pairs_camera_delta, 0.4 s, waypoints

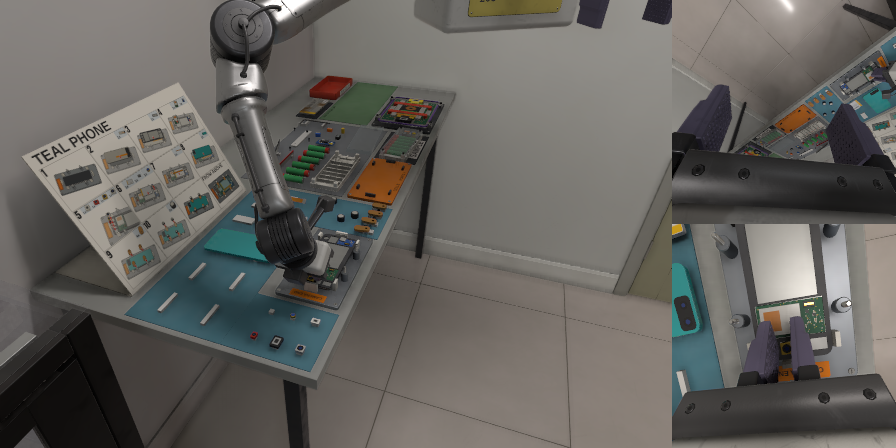R -45 84 893, 20 38 91, 94 20 -29, 15. L 384 -278 626, 0 83 56, -97 13 -20, 94. Base. Camera 1413, 0 -83 -56

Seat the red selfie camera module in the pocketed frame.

R: position x=-3 y=-11 z=-14 rotation rx=+0.0 ry=-5.0 rz=-3.4 grip=+3 | base forward=+0 left=+0 turn_left=+0.0
